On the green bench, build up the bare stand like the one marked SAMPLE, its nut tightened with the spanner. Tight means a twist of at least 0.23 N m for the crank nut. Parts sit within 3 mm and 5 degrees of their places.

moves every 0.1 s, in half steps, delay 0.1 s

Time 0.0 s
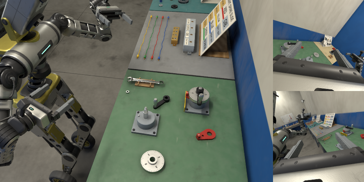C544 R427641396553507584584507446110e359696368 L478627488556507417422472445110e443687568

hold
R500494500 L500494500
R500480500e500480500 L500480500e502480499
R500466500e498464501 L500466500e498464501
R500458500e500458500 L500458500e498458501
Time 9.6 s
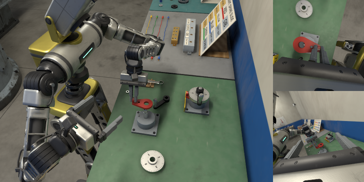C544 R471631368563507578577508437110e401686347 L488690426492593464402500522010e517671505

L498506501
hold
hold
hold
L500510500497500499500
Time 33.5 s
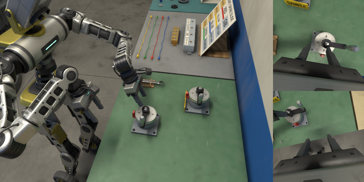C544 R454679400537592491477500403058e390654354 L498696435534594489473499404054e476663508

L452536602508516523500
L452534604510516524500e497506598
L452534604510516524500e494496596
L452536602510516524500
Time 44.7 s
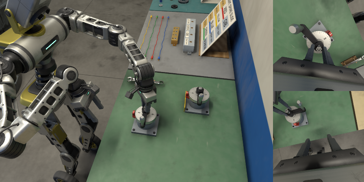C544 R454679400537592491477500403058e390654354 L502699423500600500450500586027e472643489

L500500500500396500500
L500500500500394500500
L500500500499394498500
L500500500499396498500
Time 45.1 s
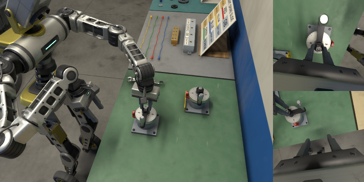C544 R454679400537592491477500403058e390654354 L502699423500600500403500524027e472644489

L500500500500396500500
L500500500500394500500
L500502500500394500500
L500502500500394500500
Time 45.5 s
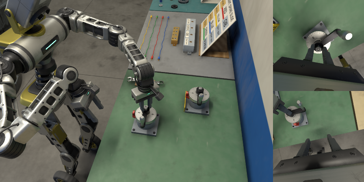C544 R454679400537592491477500403058e390654354 L502699423500600500421500438027e472644489

L500500500500394500500
L500500500500396500500
L500500500500396500500
L500500500500394500500e498510501
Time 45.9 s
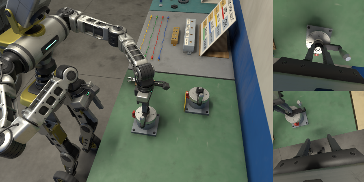C544 R454679400537592491477500403058e390654354 L502699423500600500490500401027e472645489

L500500500500394500500
L500500500500394500500
L500500500500394500500
L498500501500396500500
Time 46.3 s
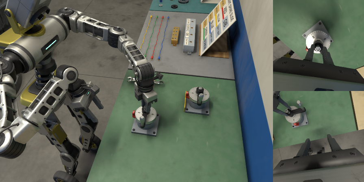C544 R454679400537592491477500403058e390654354 L502699423500600499565500424027e472646489

L498500501500398500500
L500500500500430500500
hold
L500500500500496500500
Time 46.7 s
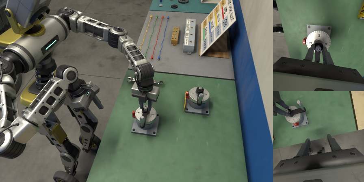C544 R454679400537592491477500403058e390654354 L502699423500600499594500466027e472647489

hold
L500500500500500500473
hold
hold
hold
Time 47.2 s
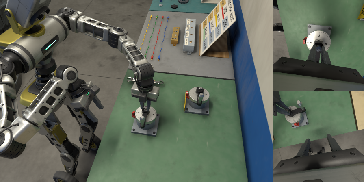C544 R454679400537592491477500403058e390654354 L502699423500600499594500466017e472647489

L502500499500504500500
L502500499500536500500
L502500499500578500500
L502500499500602500500
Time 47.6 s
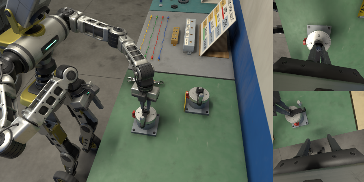C544 R454679400537592491477500403058e390654354 L502699423500600500586500448016e472646489

L502500499500606500500
L502500499500606500500
L502500499499608498500
L502500499499608498500
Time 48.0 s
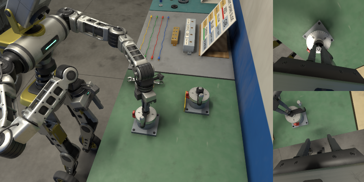C544 R454679400537592491477500403058e390654354 L502699424499600500532500405016e472646489

L502500499500606500500
L501500497500606500500
L503500496500606500500
L503500496500606500500
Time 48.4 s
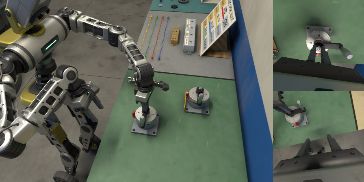C544 R454679400537592491477500403058e390654354 L502699424500600500445500417016e472645489

L501500497498606501500
L501500497498608501500
L501500497497608499500
L501500497498606501500
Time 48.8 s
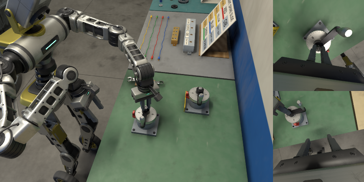C544 R454679400537592491477500403058e390654354 L502700424500600500402500482016e473644490

L501500497500606500500
L500500496500606500500
L500500496498606501500
L500500496498608501500
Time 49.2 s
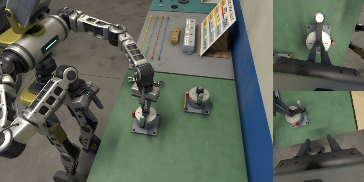C544 R454679400537592491477500403058e390654354 L502700424500600500419500559016e473644489

L501500497500608500500
L501500497500606500500
L499500498500606500500
L499500498498606501500
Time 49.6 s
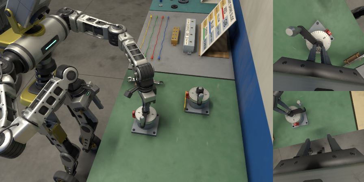C544 R454679400537592491477500403058e390654354 L502700424500600500477500597016e473643489

L499500498500606500500
L499500498500606500500
L499500498500604500500
L499500498500570500500
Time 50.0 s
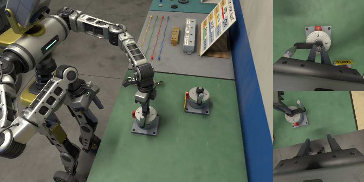C544 R454679400537592491477500403058e390654354 L502700424500600500563500578016e473643490

L499500498500526500500
hold
hold
L499500498500500500511
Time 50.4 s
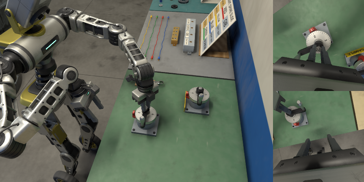C544 R454679400537592491477500403058e390654354 L502700424500600500578500563016e473643490

hold
hold
L501500502
L501500502500482500500
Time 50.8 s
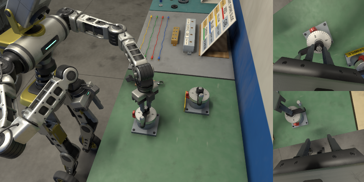C544 R454679400537592491477500403058e390654354 L502700423500600500578500563027e473643489

L501500502500442500500
L500500500500408500500
L500500500500396500500
L500500500500396500500
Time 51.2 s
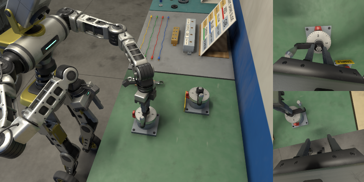C544 R454679400537592491477500403058e390654354 L502700423500600500529500596027e473643489

L500500500500396500500
L500500500500394500500e498510501
L500500500500394500500
L500500500500394500500
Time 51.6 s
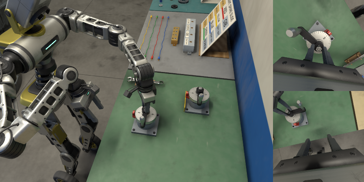C544 R454679400537592491477500403058e390654354 L502700423500600500460500592027e472644489

L500500500500394500500
L500502500500396500500
L500500500499396498500
L500500500499394498500
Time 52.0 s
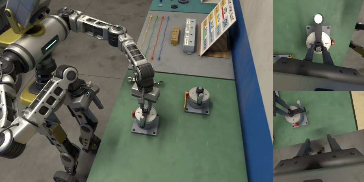C544 R454679400537592491477500403058e390654354 L502700423500600500406500535027e472644489

L500500500500394500500
L500500500500394500500
L500500500500396500500
L500500500500396500500
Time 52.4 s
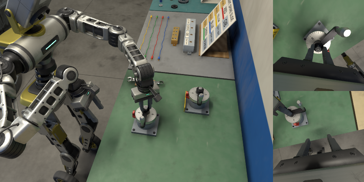C544 R454679400537592491477500403058e390654354 L502700423500600500415500448027e472645489

L500500500500394500500
L500500500500394500500
L500500500500394500500
L500500500499394498500
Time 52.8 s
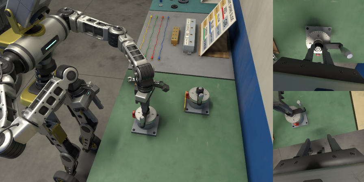C544 R454679400537592491477500403058e390654354 L502700423500600500469500405027e472645489

L500500500500396500500
L500500500500396500500
L500500500500394500500
L500500500500394500500
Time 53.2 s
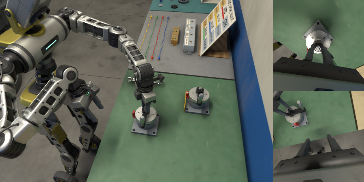C544 R454679400537592491477500403058e390654354 L502700423500600499547500412027e472646489

L500500500500394500500
L500500500500412500500
L500500500500454500500
hold
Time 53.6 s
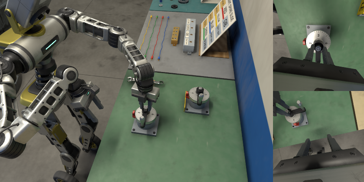C544 R454679400537592491477500403058e390654354 L502700423500600499593500462027e472646489

L500500500500498500500
hold
hold
L500500500500502500473
